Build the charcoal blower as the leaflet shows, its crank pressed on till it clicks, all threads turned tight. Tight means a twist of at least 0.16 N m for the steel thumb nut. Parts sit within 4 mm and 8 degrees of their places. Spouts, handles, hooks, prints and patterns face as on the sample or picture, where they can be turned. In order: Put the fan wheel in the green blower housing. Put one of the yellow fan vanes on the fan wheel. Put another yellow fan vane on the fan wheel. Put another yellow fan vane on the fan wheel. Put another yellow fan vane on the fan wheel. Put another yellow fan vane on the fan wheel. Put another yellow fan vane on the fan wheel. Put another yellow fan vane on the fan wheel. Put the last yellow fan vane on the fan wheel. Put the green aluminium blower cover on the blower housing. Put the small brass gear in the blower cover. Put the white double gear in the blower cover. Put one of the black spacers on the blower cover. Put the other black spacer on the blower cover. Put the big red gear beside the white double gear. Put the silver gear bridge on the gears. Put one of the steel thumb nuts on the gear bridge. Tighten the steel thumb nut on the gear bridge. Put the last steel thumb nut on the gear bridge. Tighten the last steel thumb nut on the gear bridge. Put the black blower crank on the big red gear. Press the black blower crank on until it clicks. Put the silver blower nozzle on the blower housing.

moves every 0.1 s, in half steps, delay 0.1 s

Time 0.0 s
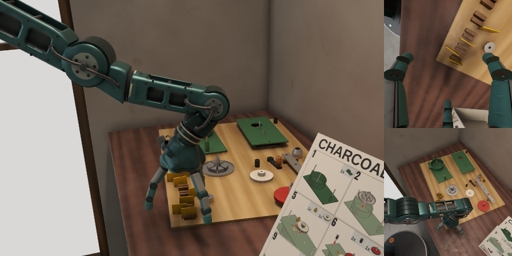C521 R490622448500600500600500507148t500416653i573542653m427542653e446539450

hold
R507496492499502497500
R526484466499508490500
R546470439499514481500
R545466436499514481500
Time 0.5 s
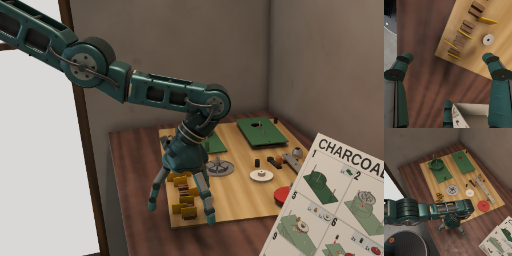C521 R493620444505600499600495503148t500416653i573542653m427542653e446539449

R525480459500508488500
R509492484
hold
hold
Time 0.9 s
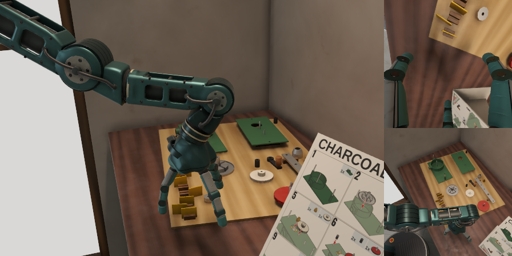C521 R499616436512599499599488498148t500416653i573542653m427542653e446539444

hold
hold
R503500499500496500500t500504500i497498500m503498500
R507498499498490499500t500509500i492495500m508495500
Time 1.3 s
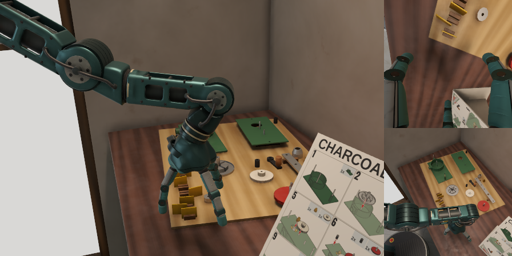C521 R499616436512599499599488499148t500417653i572542653m428542653e446539444

R513496501495478497500t500512500i490494500m510494500
R518496501493468496500t500510500i491495500m509495500
R523494499493456496500t500507500i491495500m509495500
R523494499493448496500t500505500i491495500m509495500
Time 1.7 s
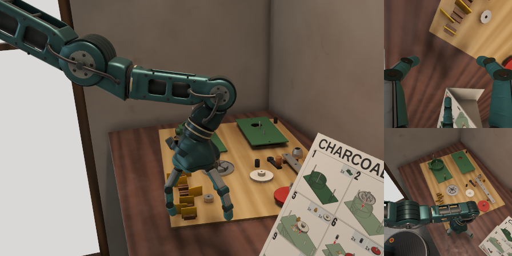C521 R502616436514599498598486516125t500429653i561535653m439535653e447537445

R522494498492442498500t500505500i491495500m509495500
R516494500490438501500t500506500i491495500m509495500
R508490502490436506500t500507500i490495500m510494500
R498492503491436508500t500508500i490494500m510494500
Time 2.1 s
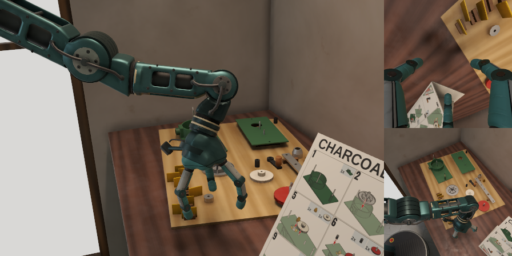C521 R506614436515599499578489561100t500438653i549528653m451528653e447538450

R488492505494434510500t500508500i490494500m510494500
R479494504495436513500t500508500i490494500m510494500
R472494505495438513500t500508500i490494500m510494500
R471494507498444512500t500508500i489494500m511494500
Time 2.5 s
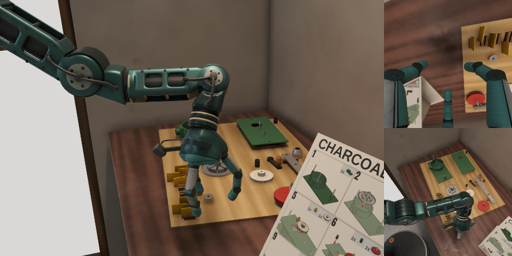C521 R502612437506600500543498590075t500448653i537521653m463521653e440547453

R471494507499452511500t500511500i489494500m511494500
R475494504499462506500t500512500i489493500m511493500
R479498504500472504500t500512500i489493500m511493500
R487498502500482504500t500513499i494497499m506497499
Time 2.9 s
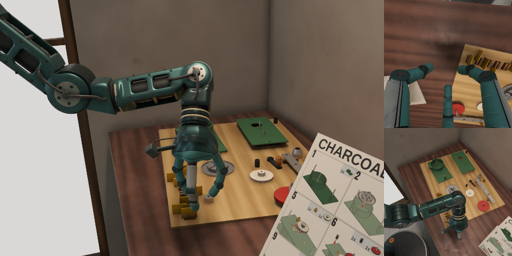C521 R496611438501600500515500599045t500462653i524514653m476514653e433555454

Rt500513499i494497499m506497499
R499500502t500513500
Rt500502499i495497498m505497498
Rt500512495i481489491m519489491
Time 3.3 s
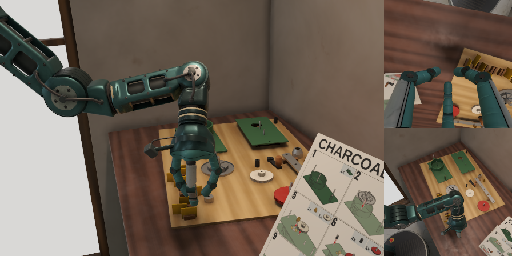C521 R496611438500600500512500599028t500475652i519511652m481511652e432555454

Rt500504500i500500501m500500501 B500500499
Rt500510497i492496496m508496496 B496500493
Rt500495502i509505504m491505504 B489500481
R499500497t500497502m493504503 B480501466
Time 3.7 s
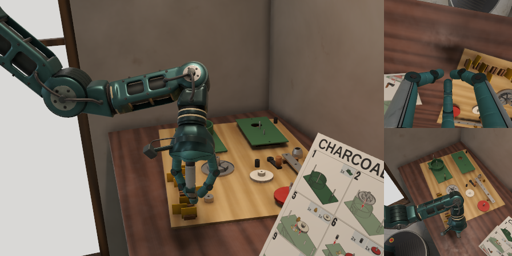C521 R495611437499600500513500599010t500483650i510506649m490506649e432556453

B472501453
R492496494 B465502443
B460502435
B457503427
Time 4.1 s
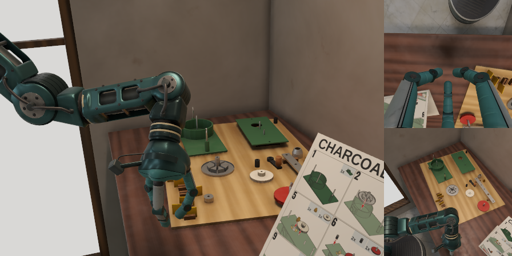C521 R476611413500600500530500595025t500479652i517510652m482510653e416556440

B455503424
B454503422
B455503425
B457503428
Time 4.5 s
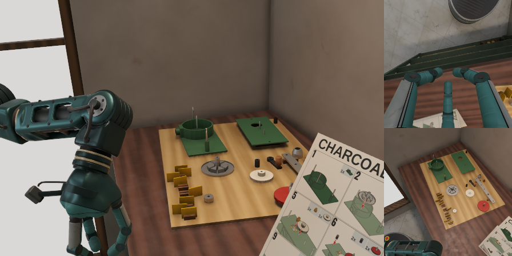C521 R445611388500600500550500587025t500479652i517510652m482510653e393556428

B461503435
B467502445
B473502456
B481501469
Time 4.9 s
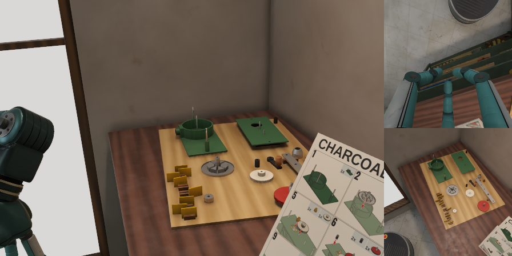C521 R418611374500600500564500577025t500479652i517510652m482510653e374556422

R506502500 B489501483
R506502502 B497501497
B500501506
B501501513
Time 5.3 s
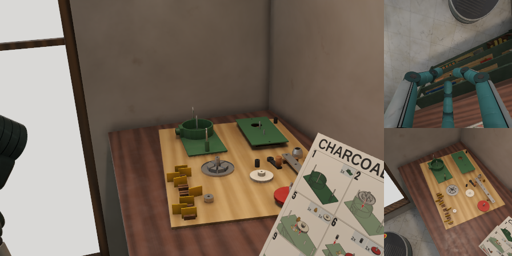C521 R414611373500600500566500575025t500479652i517510652m482510653e370556421

B500501521
R498498502 B500501529
B500501537
R500498502 B500501545
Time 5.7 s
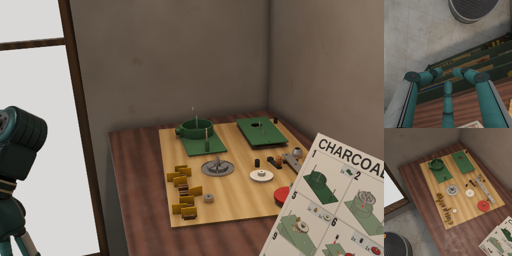C521 R420611380500600500561500579025t500479652i517510652m482510653e373556425

B500501551
R504502502 B500501557
B500501563
B499501568
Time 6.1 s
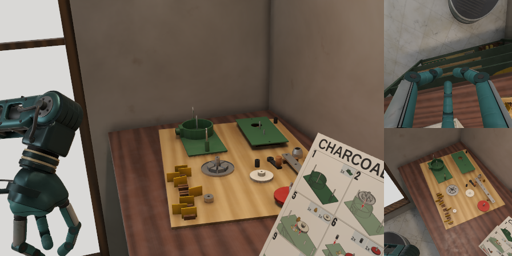C521 R432611399499600500548500588025t500479652i517510652m482510653e378555435

B499501573
B499501577
B500501581
B500501584
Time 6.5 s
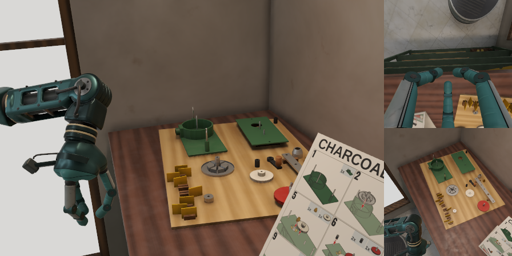C521 R443611432500600500525500597025t500479652i517510652m482510653e383555456

B500501585
B499501586
R499498502 B499501586
B499501587
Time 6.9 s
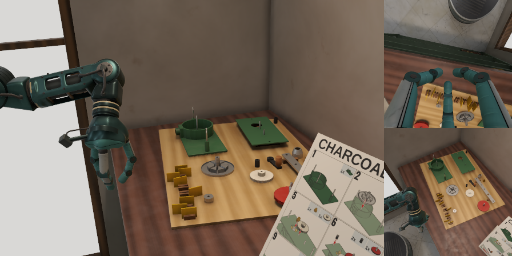C521 R447611467500600500500500600025t500479652i517510652m482510653e382555475

B499501586
B499501585
B499501583
B499501579
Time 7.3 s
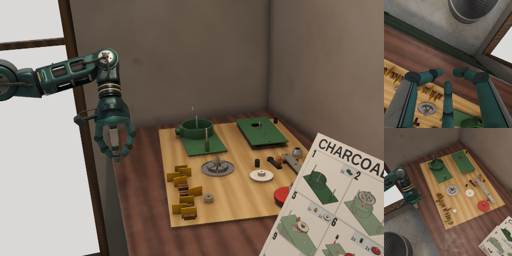C521 R442611502500600500476500597025t500479652i517510652m482510653e377555493

B499501575
R499500498 B499501571
B499501566
B499501560
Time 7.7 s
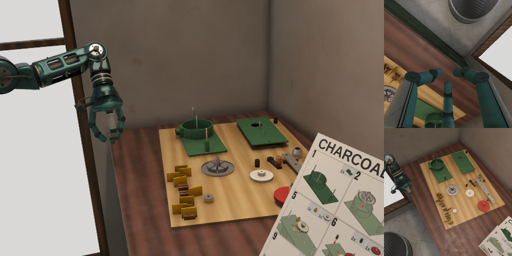C521 R430611529500600499456500590025t500479652i517510652m482510653e369555507

B499501554
R501500497 B499501547
B499502540
B500502533
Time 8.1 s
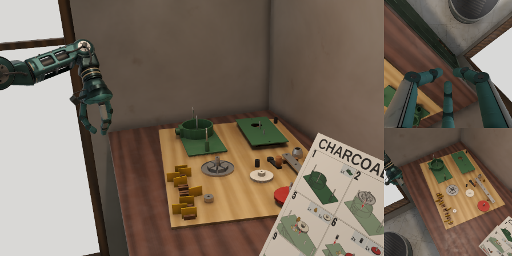C521 R420611546500600499444500583025t500479652i517510652m482510653e362556515

B500502526
R502500499 B499502518
B499502510
B502502502
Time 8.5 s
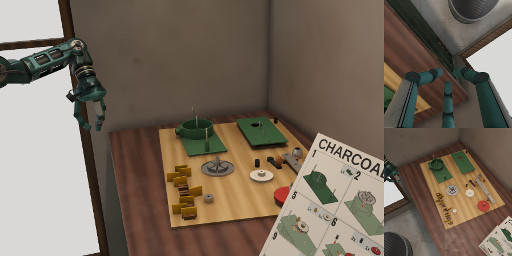C521 R415611552500600499439500579025t500479652i517510652m482510653e359555518

B510501490
B521501475
R505504503 B533500457
R509506504 B544499441
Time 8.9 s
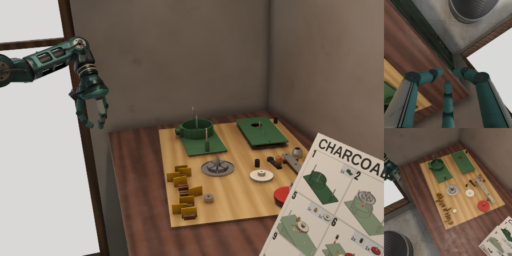C521 R421610554501600500441500581025t500479652i518510652m482510653e365556522

B553497429
B560496422
B565494418
R501500497 B569493417
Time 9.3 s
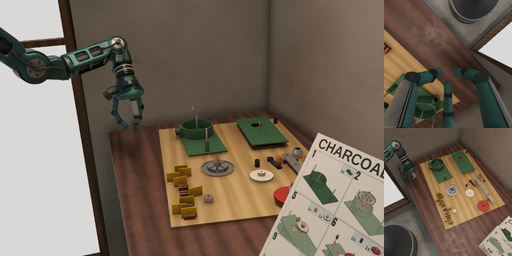C521 R450611549500600499455500589025t500479652i518510652m482510653e384556526

R501500497 B570493418
B568493423
B565493428
B560494435
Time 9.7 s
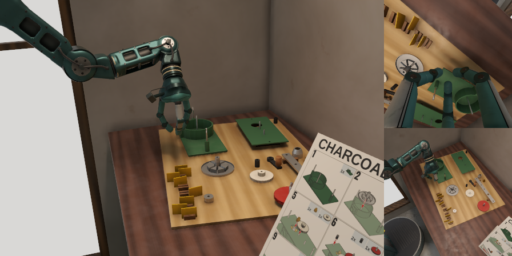C521 R487611534500600499476500597025t500479652i518510652m482510653e417556527

B552495446
B543496457
B532497469
R496496502 B520497482
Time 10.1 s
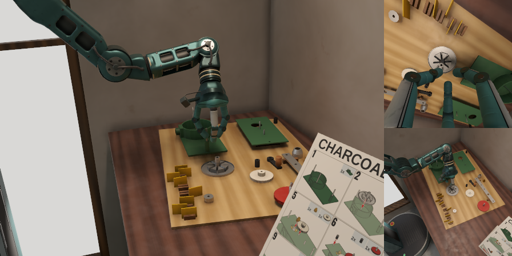C521 R512612518499600500493500600025t500479652i518510652m482510653e446556521

R495496503
hold
hold
hold
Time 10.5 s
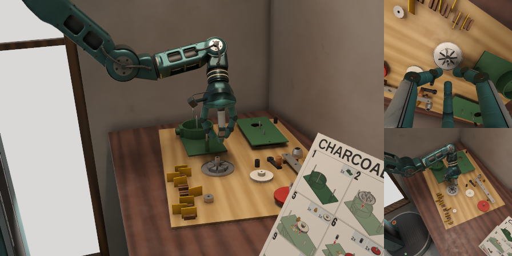C521 R514611518500600500493500600025t500479652i518510652m482510653e448555522

hold
hold
hold
hold
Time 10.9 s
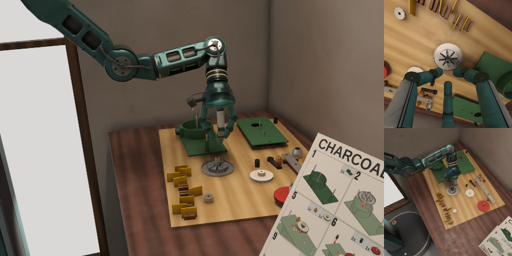C521 R514611518500600500494500600025t500479652i518510652m482510653e448555521

hold
B500500500 E498500
E481500
E452500
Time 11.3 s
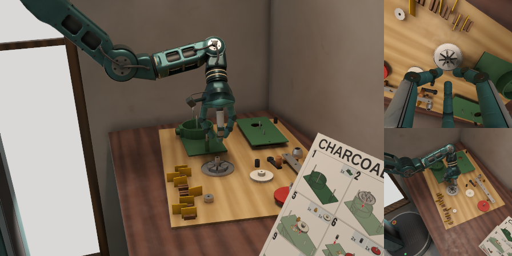C521 R513611518500600500494500600025t500479652i518510652m482510653e448555521

E420500
E401500
E404500
E428500
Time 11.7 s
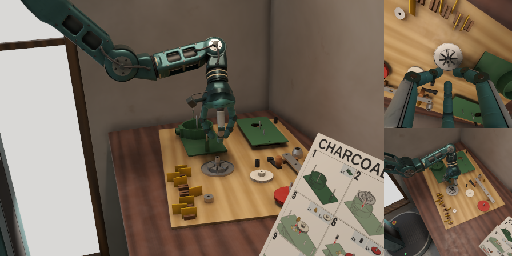C521 R514611518500600500494500600025t500479652i518510652m482510653e448555521

hold
hold
hold
hold
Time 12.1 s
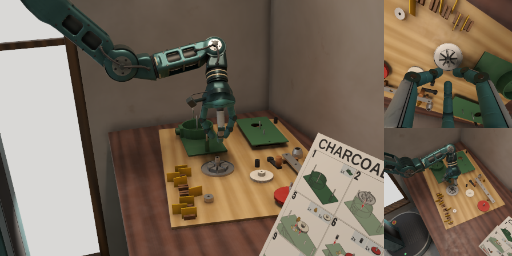C521 R514611518500600500494500600025t500479652i518510652m482510653e448555521

hold
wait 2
R500500500500504498500
R500502500501510494500
R498504500502520490500
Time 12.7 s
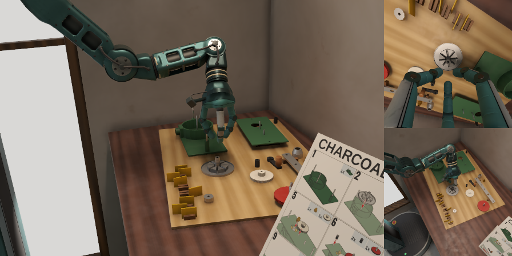C521 R514611518502600500497500600025t500479652i518510652m482510653e448556521

R496504499505528485500
R496504499506538479500
R494506497509546475500
R496508499511550474500
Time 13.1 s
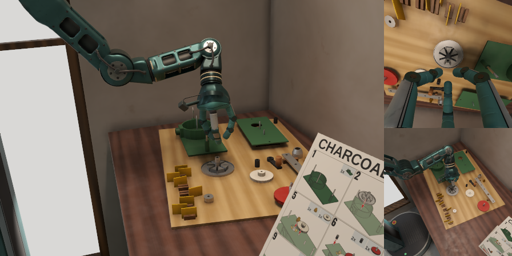C521 R513612518514599502518496598025t500479652i518510652m482510653e445558520

R494510499515554472500
R494510499518556471500
R496508497522556471500
R496508497523554474500
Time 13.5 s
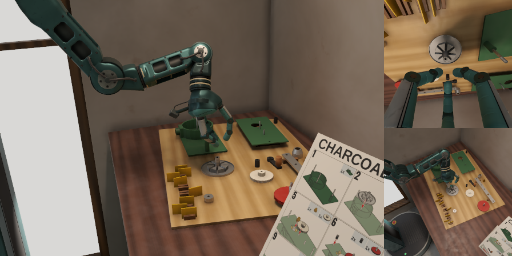C521 R513614517537593503555475580025t500479652i518510652m482510653e437564517

R496510497527554477500
R496512499530554481500
R498510500531554485500
R498508500532556492500
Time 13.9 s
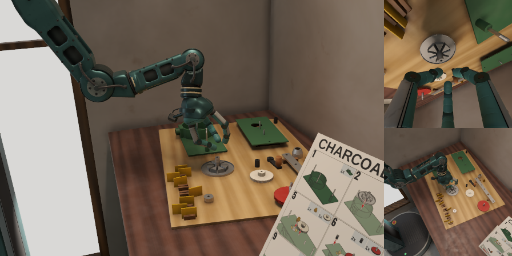C521 R513616517551586504573455551025t500479652i518510652m482510653e432567515

R498510498533556496500
R498508498535556500500
R498508498534556504500
R500508498530554512500
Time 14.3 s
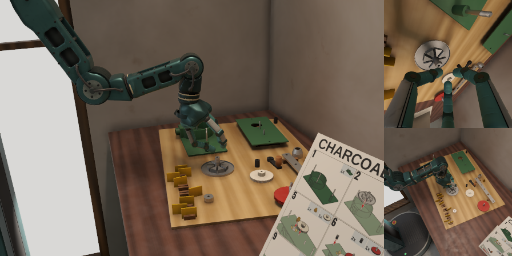C521 R512618517554584503584446506025t500479652i518510652m482510653e431568512

R500508498530554516500
R500508498529554522500
R500508500526554525500
R502506498522554526500
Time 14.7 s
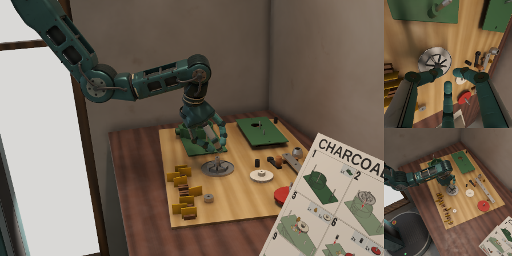C521 R512620517541591501582463457025t500479652i518510652m482510653e437565509

R500506498519556528500
R500506498515556531500
R500508498513554531500
R502508500511552530500
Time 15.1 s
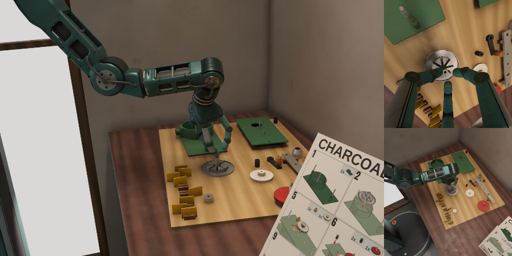C521 R512621516521598499564486424025t500479652i518510652m482510653e445559507

R502506498507550528500
R502504498504542523500
R500504500503534517500
R498504500502524513500
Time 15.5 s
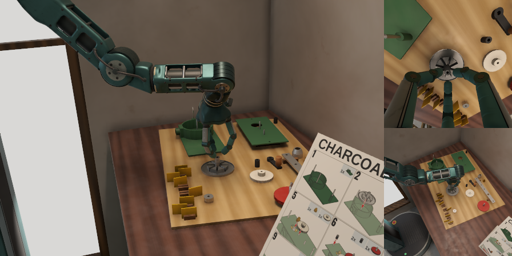C521 R511623516503600499538498408025t500479652i518510652m482510653e451554505

R500502500501514506500
R500500500500506502500
R500500500
hold
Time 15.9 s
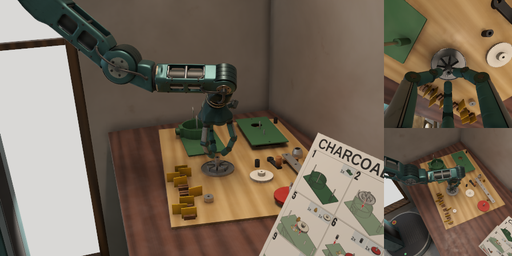C521 R511623516500600500532500405025t500479652i518510652m482510653e452553505

hold
R500504500
R502510498
R504518499
R502522498502500500500
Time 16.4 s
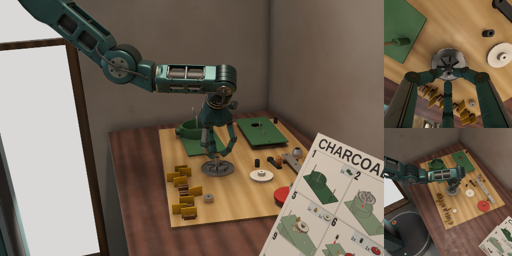C521 R511624516500600500532500405025t500479652i518510652m482510653e453552505

R500520500
R500514500
hold
hold
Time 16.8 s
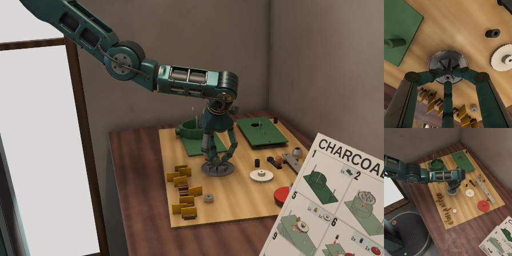C521 R512628516500600500532500405025t500479652i518510652m482510653e455550504

R500500500
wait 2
R500502500t500503500i498499500m503498500
Rt500505500i497498500m505497500
Rt500505500i496498500
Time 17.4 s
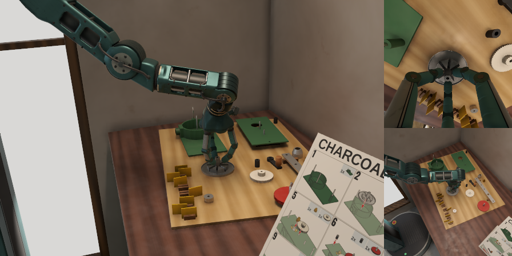C521 R512628516500600500532500405020t500481653i516509652m484509653e455550504

Rt500505500i496498500m505497500
Rt500505500i496498500m505497500
Rt500505500i496498500m505497500
Rt500500499i496498500m501500499
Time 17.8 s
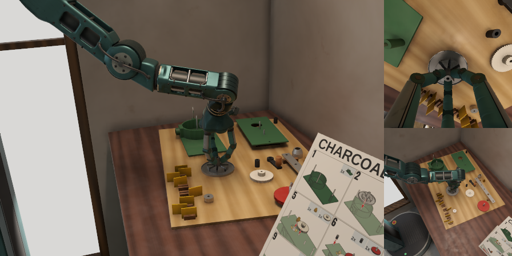C521 R512628516500600500532500405011t500486653i513507653m488507654e455550504

Rt500506497i493496496m508495495
R500496500t500512493i486492491m516491490
R500488500t500513494
R500474500m515491491
R500460500t500515492i485491490m517490489
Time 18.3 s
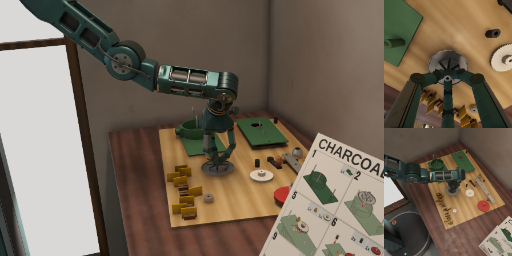C521 R512627516500600500532500405009t500486652i511506652m490506652e454551504

R500446502t500513494i487492492m515491491
R499440506t500515492i485491490m516490489
R496438520500502500500t500516491i484490489m518489488
R492440533500506500500t500517491i483490488m519488487
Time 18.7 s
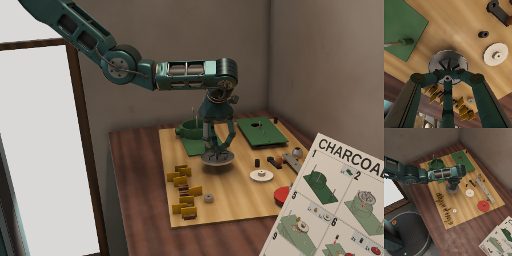C521 R512618516500600500532500405008t500486652i511506652m490506652e452553505

R488446553500510500500m519488487
R485450568500514500500i483490489m519488487
R480458586500518502500
R477464600500520500500
